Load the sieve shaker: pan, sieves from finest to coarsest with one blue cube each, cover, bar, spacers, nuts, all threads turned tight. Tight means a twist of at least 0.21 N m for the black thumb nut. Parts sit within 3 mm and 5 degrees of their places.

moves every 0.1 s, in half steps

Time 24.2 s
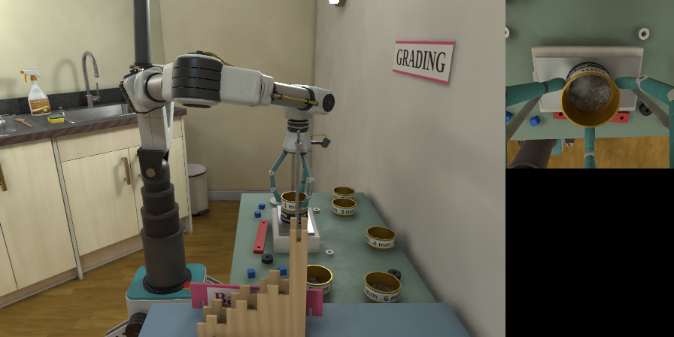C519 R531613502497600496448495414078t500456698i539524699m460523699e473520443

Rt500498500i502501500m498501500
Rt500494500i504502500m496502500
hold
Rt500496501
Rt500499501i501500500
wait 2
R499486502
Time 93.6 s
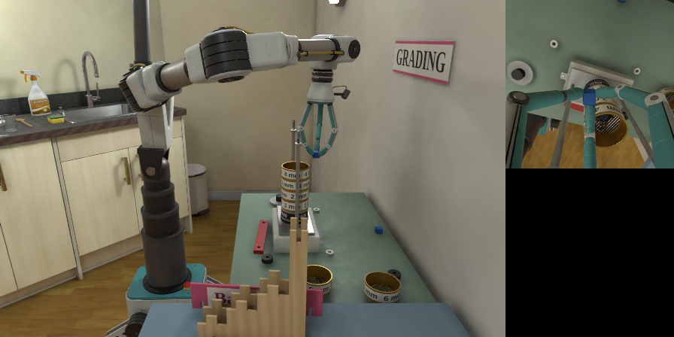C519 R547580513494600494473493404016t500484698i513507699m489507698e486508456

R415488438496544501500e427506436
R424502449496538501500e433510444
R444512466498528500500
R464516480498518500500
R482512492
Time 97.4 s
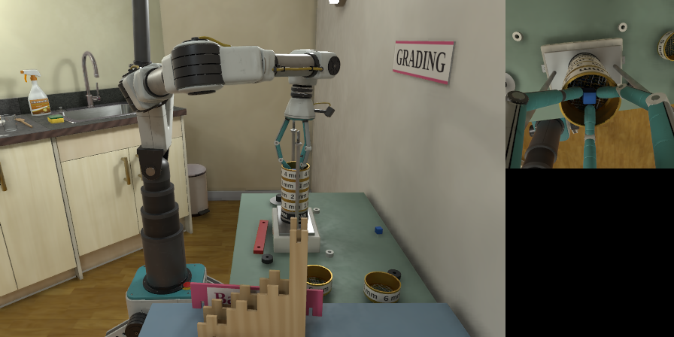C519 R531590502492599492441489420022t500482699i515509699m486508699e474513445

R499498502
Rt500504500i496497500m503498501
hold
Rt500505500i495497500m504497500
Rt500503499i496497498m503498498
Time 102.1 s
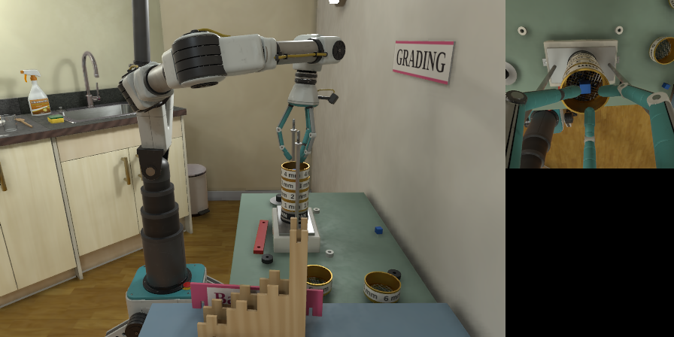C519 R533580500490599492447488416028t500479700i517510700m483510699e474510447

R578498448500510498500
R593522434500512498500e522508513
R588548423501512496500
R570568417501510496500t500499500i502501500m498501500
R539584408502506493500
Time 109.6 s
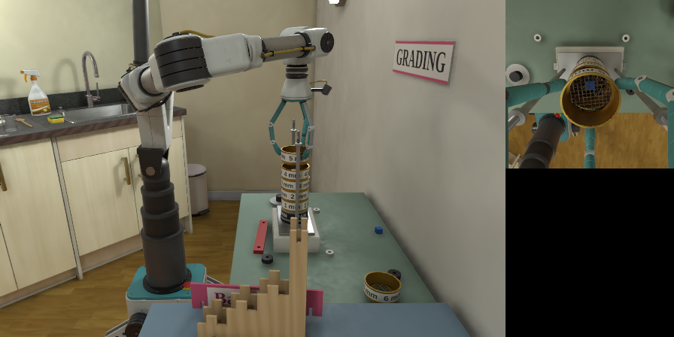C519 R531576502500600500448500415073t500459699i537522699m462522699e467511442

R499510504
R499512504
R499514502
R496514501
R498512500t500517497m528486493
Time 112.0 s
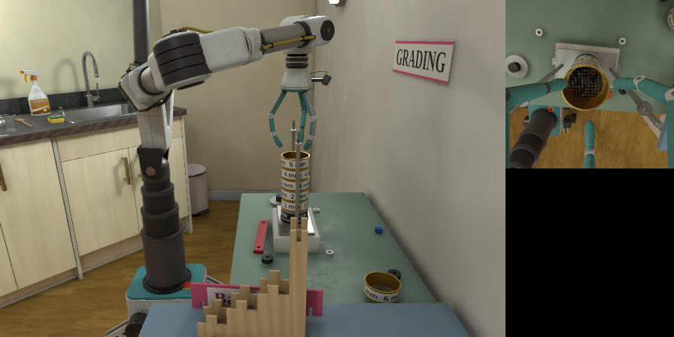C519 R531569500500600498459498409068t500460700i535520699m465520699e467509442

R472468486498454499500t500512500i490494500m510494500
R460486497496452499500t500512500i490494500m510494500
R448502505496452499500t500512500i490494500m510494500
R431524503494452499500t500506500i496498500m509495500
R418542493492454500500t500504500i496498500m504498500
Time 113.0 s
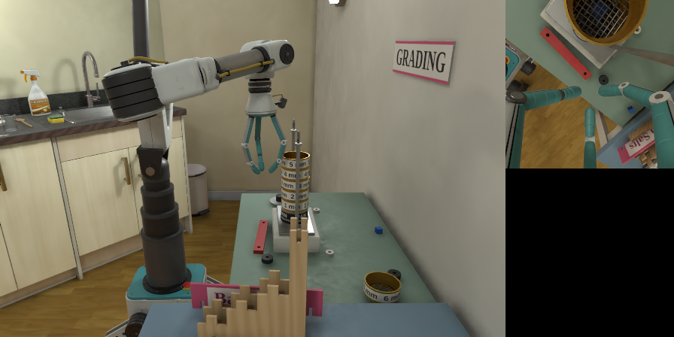C519 R507586484502599490521490403029t500479699i519510699m482511699e445523430

R473586399491470504500
R481586398493470504500
R487586396493472504500
R493586395493474504500
R495584394493474504500
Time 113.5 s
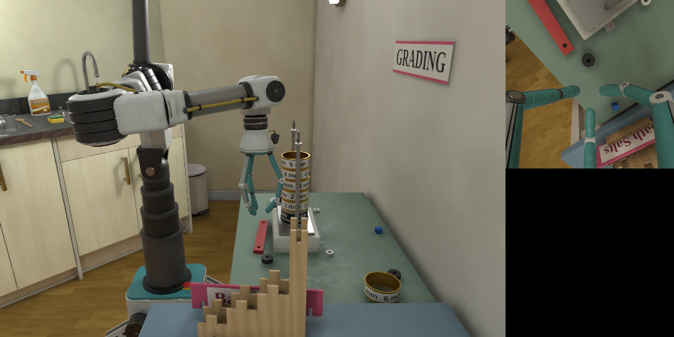C519 R504604462502599486541487410031t500478699i519511699m482511699e428534427

R497584394493476504500e445532501
R497584394493476504500e453528501
R499584393493476504500e466524502
R500582397493478504500
R498574408493480504500
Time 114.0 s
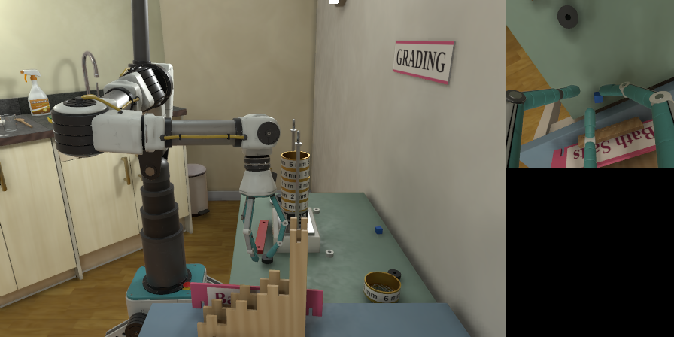C519 R504623439501598482556485419031t500478699i519511699m482511699e419539427

R497564420495484503500
R499548438494486501500
R498532457496490501500
R499516478
hold
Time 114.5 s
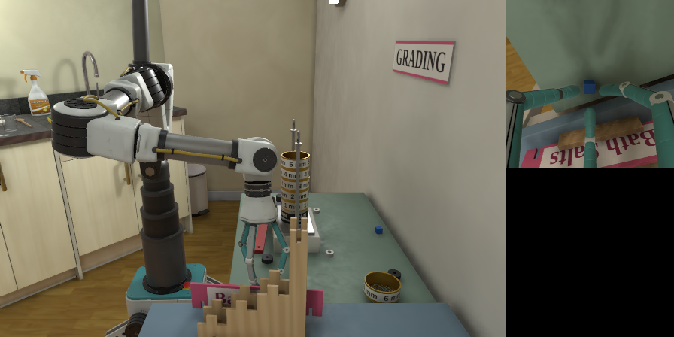C519 R504632428501598480563484424031t500478699i519511699m482511699e418539427

hold
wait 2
R500504502
R500512502498502500500
R500524502
R500534502
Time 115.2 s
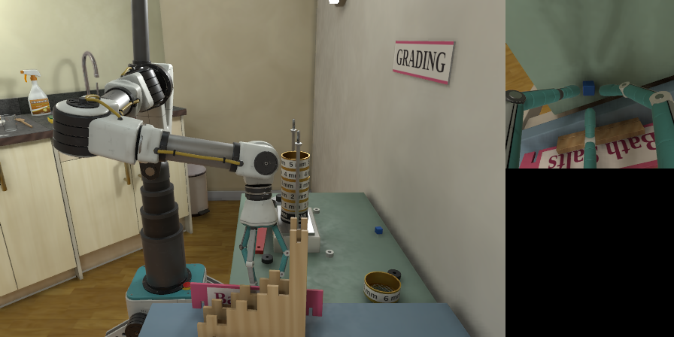C519 R504634427500598479562483424031t500478699i519511699m482511699e419538427

R499532502
R498526500
hold
hold
hold
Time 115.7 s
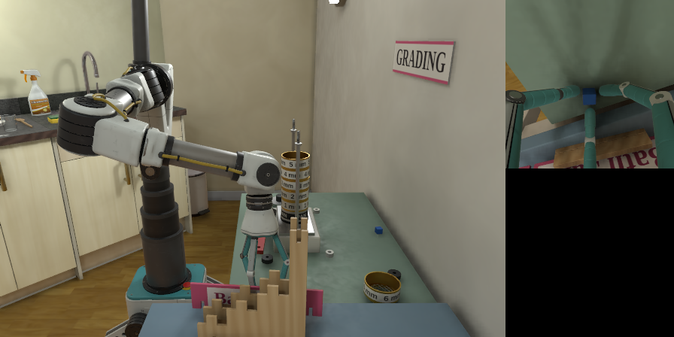C519 R505639427500598479562483424031t500478699i519511699m482511699e421538427

Rt500502500i498499500m501499500
R499498502t500508500i493496500m506496500
Rt500501500i499499500m501499500
Rt500505498i493496498m507496498
Rt500501500i501500500m502499500
Rt500499501i501501501m503498501
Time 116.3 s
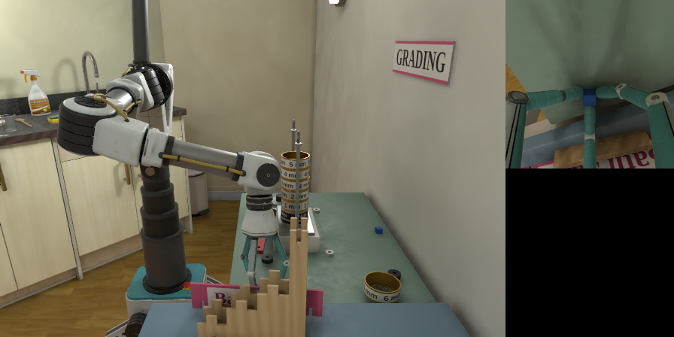C519 R505639427500598479562483424020t500483699i514508699m487508698e421538427

Rt500501500i498499500m501499500
Rt500505498i492495497m506496497
Rt500506498i491495497
Ri494496498m504498499
Rt500505499i494496498m504498499
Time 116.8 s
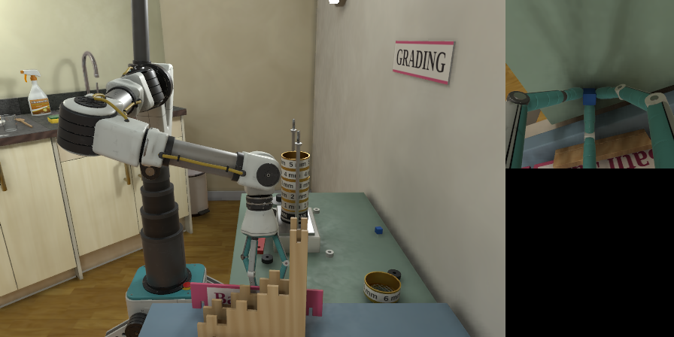C519 R505639427500598479562483424017t500484699i513508699m489506698e421538427

Rm505498499
hold
Ri493495498
Rm505497498
R497492503t500505498
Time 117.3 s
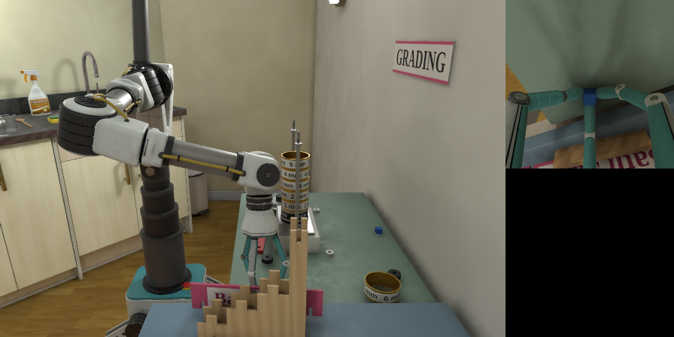C519 R505639427500598479562483424017t500484699i513508699m489506698e421538427

R497480503t500506498m506497498
R497466511500504500500i492494497
R496450524502508500500
R497434546503516497500
R494422569503524495500m506496498
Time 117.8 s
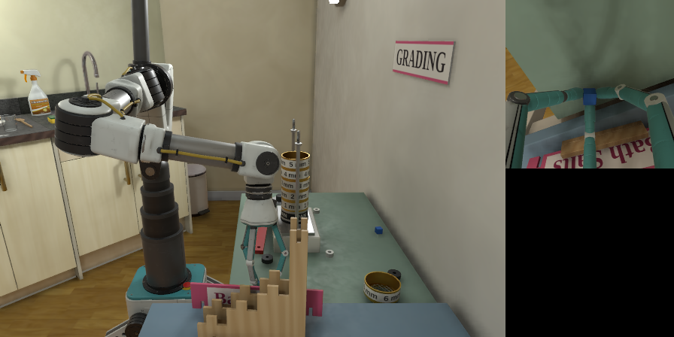C519 R504633430500598480559484421016t500484699i513508699m489506698e419538427

R493412588503530495500
R491408599503534495500t500506498i491493497
R493406605505538495500t500507498m507496498
R495406604505538495500
R499404605505540495500
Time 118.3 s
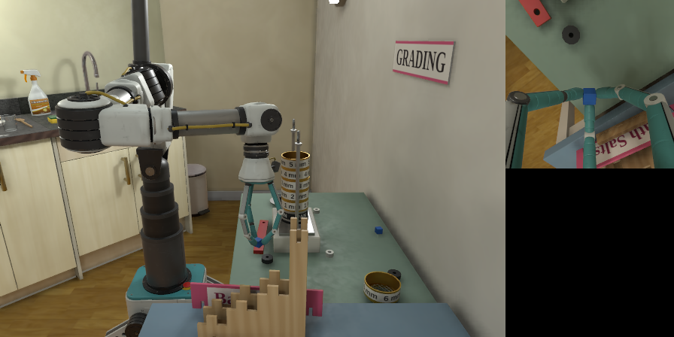C519 R503614450500598482537483409016t500484699i513508699m489506698e422536427

R501404605505540495500
R505404606505542495500
R509406605505542497500
R515406603505544497500
R521406602505544497500
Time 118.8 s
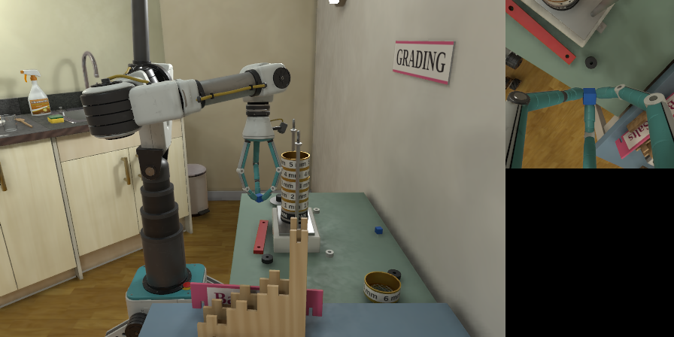C519 R505594472499599486508486401016t500484699i513508699m489506698e437529428

R525406601503546497500e584442523
R530408598503548497500e588436530
R539412591503548497500e585436535
R545418584503548497500e582444540
R556430571504546499500e574450540
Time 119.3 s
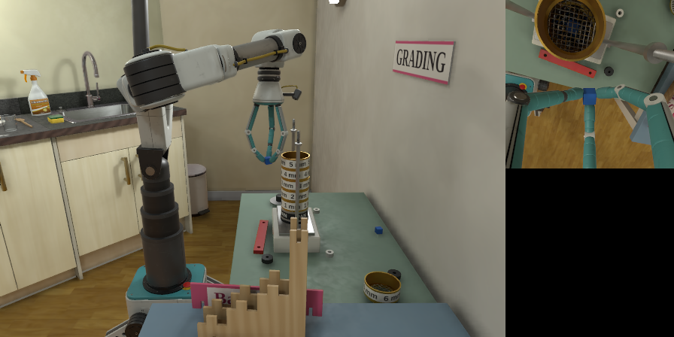C519 R512576492496599489474488404016t500484699i513508699m489506698e456516435

R568444558504544499500
R578468543504538501500
R584494531504530501500
R573516519502518501500i491492496
R550524512502510500500
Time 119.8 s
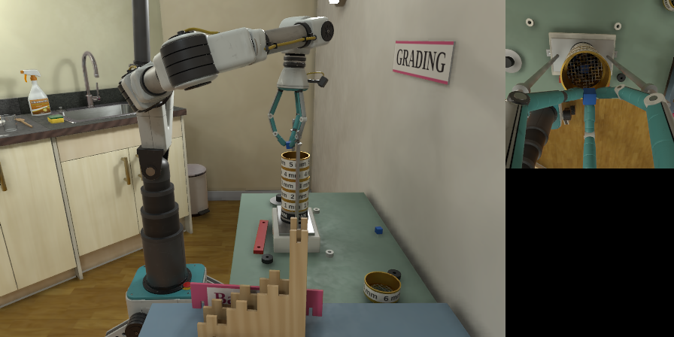C519 R528570501493599493450490414016t500484699i513508699m489506698e471510444

R526522506
hold
hold
hold
hold
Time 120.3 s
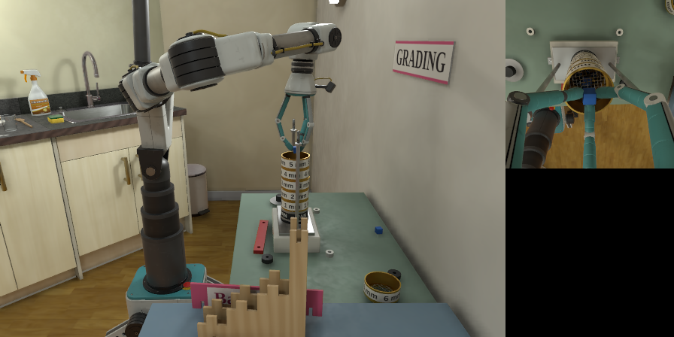C519 R531573502493600493448491415016t500484699i513507699m490506698e473511445

R495502503498502507500
R493508504497502513500
R493520504497502513500
R495528503498502509500
R495532503
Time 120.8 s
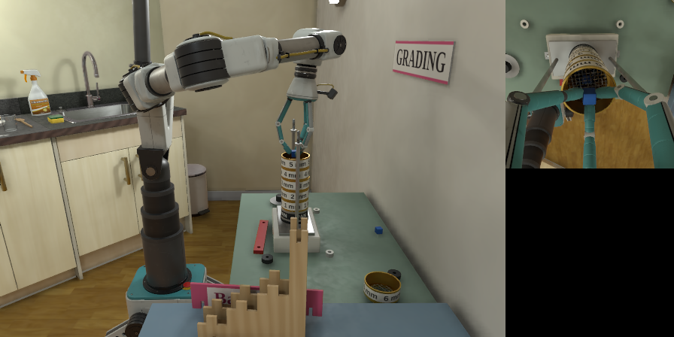C519 R530577502486599492448486416016t500484699i513507699m490506698e476511447

R497530503e502508500
R499524502
R499516502t500505499i493494497m505498498
Rt500502499i498498499m502499499
Rt500499500i501500500m499500500
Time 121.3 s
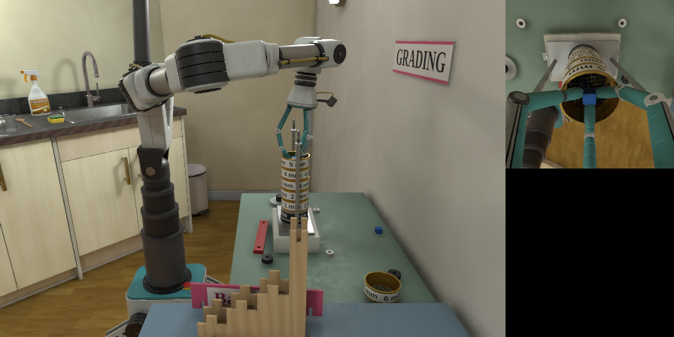C519 R530581502486599492448486416017t500484699i514508699m489506698e476512447

Rt500499500i501501500m499501500
Rt500498500i501501500m498501500
hold
Rt500498500i502501500m498501500
R499492502t500499500m496502500
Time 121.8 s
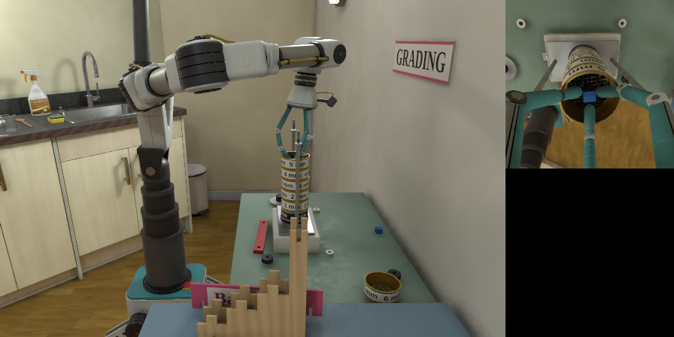C519 R530581502486599492448486416023t500481699i516509699m487508698e476513447

R499486502i502501500m496502501
Rm497502501
Rt500499501m498501501
hold
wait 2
R497484503
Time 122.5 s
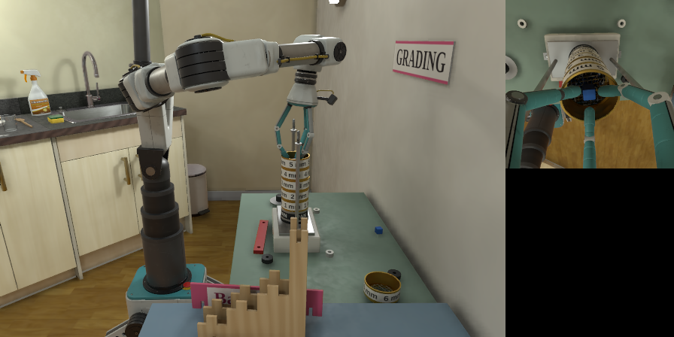C519 R530580502486599492448486416028t500479700i517510699m483510700e476512447

R497470503
R498454500
R503448497
R523454486
R546470470500502498500
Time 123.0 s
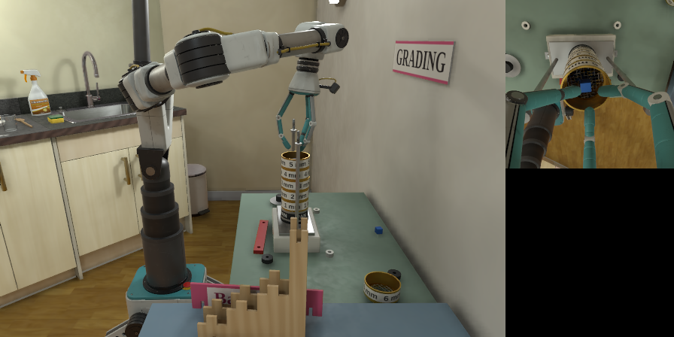C519 R532571501486599492448486416028t500479700i517510699m483510700e476510448

R572494449499504496500
R587516434499504496500e517508510
R590540420499504496500e514514507
R583558412499502494500
R572574406500498492500
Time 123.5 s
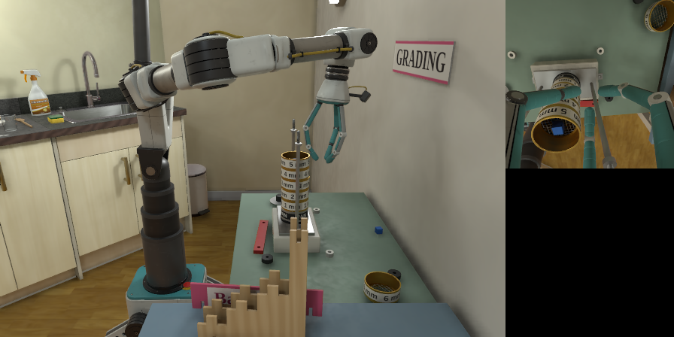C519 R550578485488599493445487417028t500479700i517510699m483510700e479511450

R558582401500496492500t500499500i502501500m498501500
R550586399500494492500
R543588399501494494500t500498500i502501500m498501500
R541588397501492494500t500493500i506504500m494504500
R539590398501492494500t500498500i502501500m498501500
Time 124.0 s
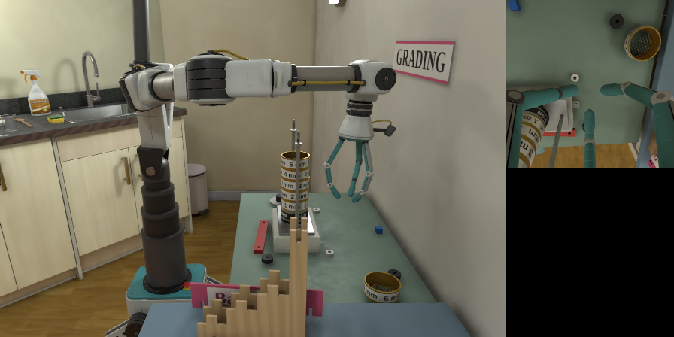C519 R562597464492600494449491415038t500474700i522513699m478513700e480520448

R536590396500492492500t500494500i505503500m495503500
R535590397500492492500t500498500i502501500m498501500
R535588397500492492500t500492500i507504500m493504500
R535586397501492494500t500489500i510506500m490506500
R533580406501494494500t500485500i513508500m487508500
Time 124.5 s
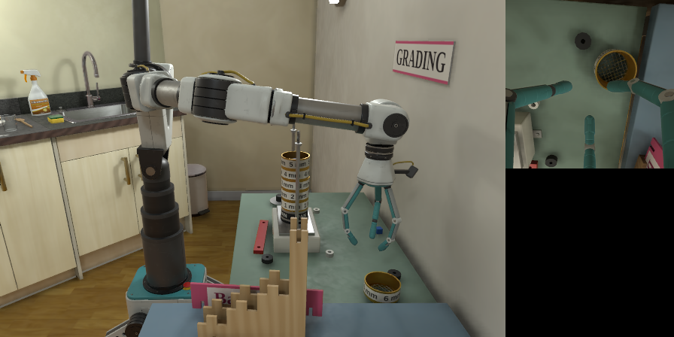C519 R570617441497600495453494412060t500463700i531518700m469518700e482529449

R527572417501494494500t500484500i514508500m486508500
R520554438499496494500t500487500i512507500m488507500
R512536458
R505516478497498497500
R501504494
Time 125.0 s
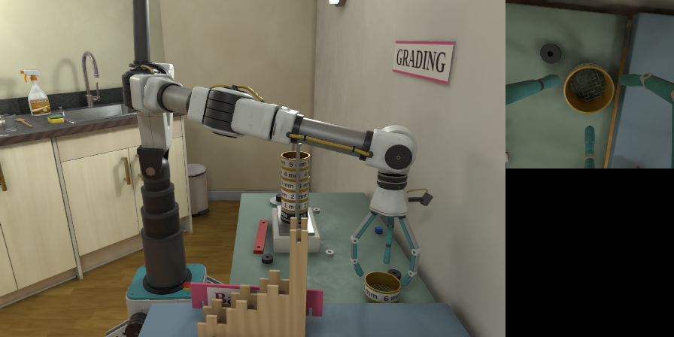C519 R574627430499600495455495411092t500448700i545526700m455526700e488537454

hold
hold
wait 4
R495494503
hold
hold
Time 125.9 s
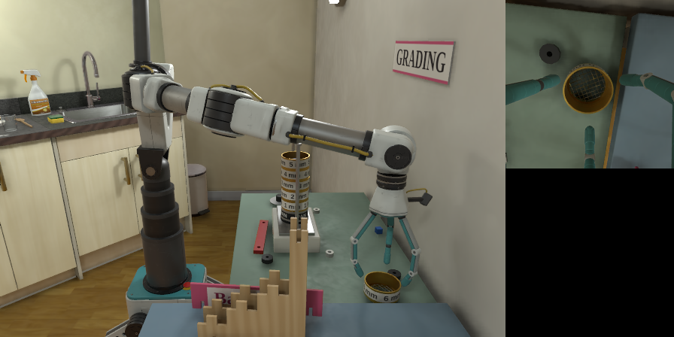C519 R574627430500600494456495411092t500448700i545526700m455526700e487537453

R497496503
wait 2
R497504505502500500500
R497514505
R499530504
R499540504
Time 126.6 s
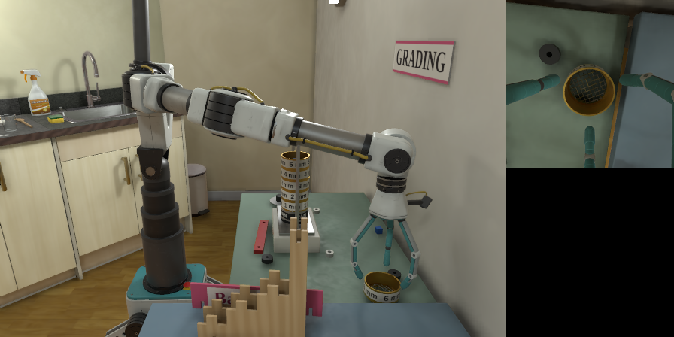C519 R575629430500600495456496411092t500448700i545526700m455526700e488539454

R497538505
R495530505
R497516503
hold
hold
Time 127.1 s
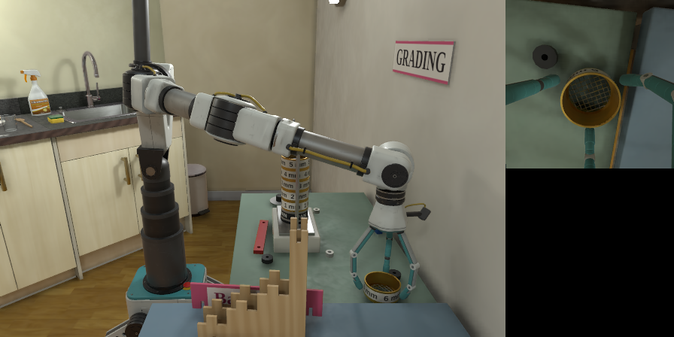C519 R575636430500600495455496411092t500448700i545526700m455526700e489542455

Rt500502500i498498500m502499500
Rt500508500i493496500m507496500
Rt500512500i490494500m510494500
Rt500512500i490494500m510494500
Rt500502499i497498499m504498499
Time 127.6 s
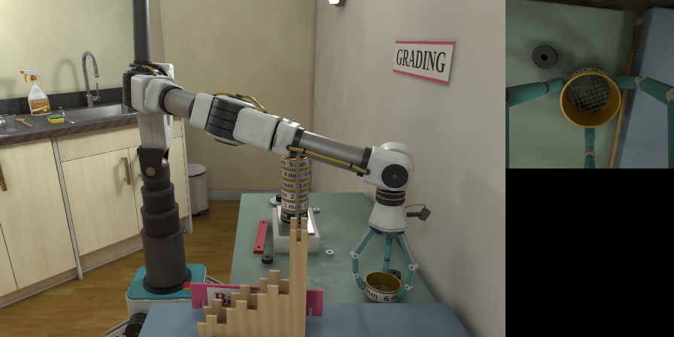C519 R575636430500600495456496411076t500457700i539522700m461523700e489542455

Rt500508498i487493498m513492498
Rt500517496i477487495m523486495
Rt500520496i474485494m526485494
Rm526485494
Rm526484494
Rt500518497
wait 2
R495484503
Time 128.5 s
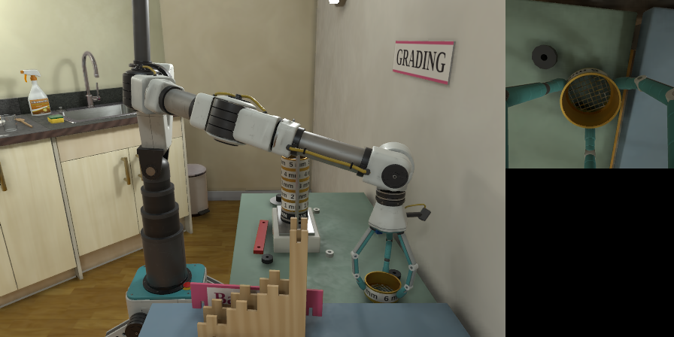C519 R575636430500600495456496411073t500458699i537522699m462523700e489542455

R495470505
R492448518
R488432536500502500500e484458483
R484412560500504500500
R476398578500506500500
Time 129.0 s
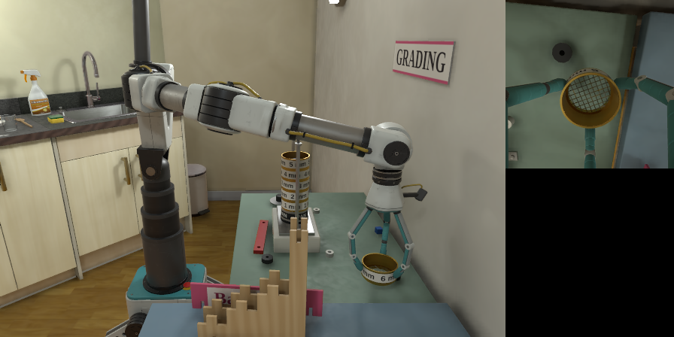C519 R573624436500600495454495411073t500458699i537522699m462523700e485535451

R473392591500506500500
R472390595500506500500
R472390595500506502500
R472390595500508502500
R470390596
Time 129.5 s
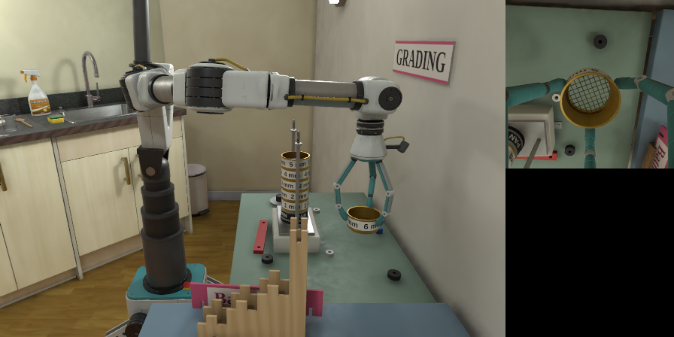C519 R568601456500600495450495414073t500458699i537522699m462523700e479523447

R470390596500506500500i474486494
R468392596500506500500
R464392597502506501500
R458396599502506501500e496458507
R451400596
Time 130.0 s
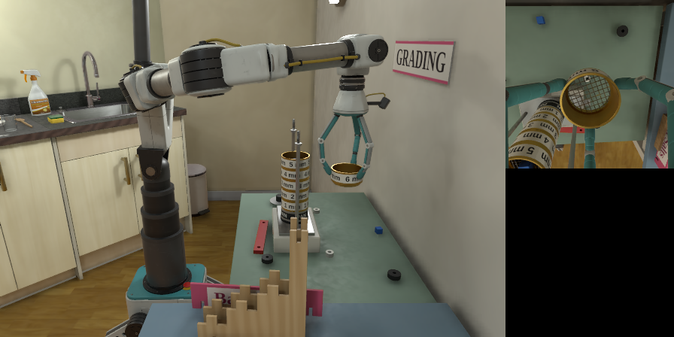C519 R561579476500600495446496416073t500458699i537522699m462522700e477515447

R439408597500504500500
R427418596
R410438594500500502500
R398458587500498502500
R395480575500496502500
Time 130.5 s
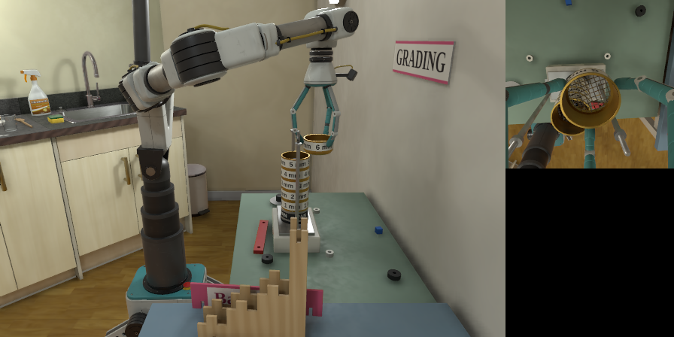C519 R544566495500600495446495416073t500458699i537522699m462522700e474508447

R402498561500496502500e470504478
R426508543502496501500e473502482
R451514526e483506488
R475512514
hold
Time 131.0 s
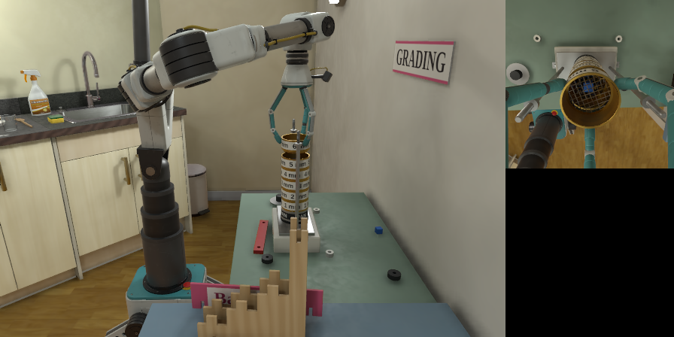C519 R531568502500600495448496415073t500458699i537522699m462522700e470509444

R495500503
hold
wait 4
R499498502
R500498502
hold
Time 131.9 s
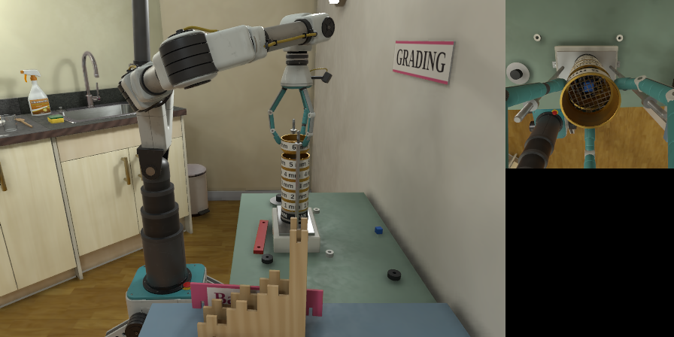C519 R531568502499600496448496415073t500458699i537522699m462522700e470509444

hold
hold
R497502503498498499500
R497506503496498499500t500517497i475485494m527484493
R497510503
R499512502
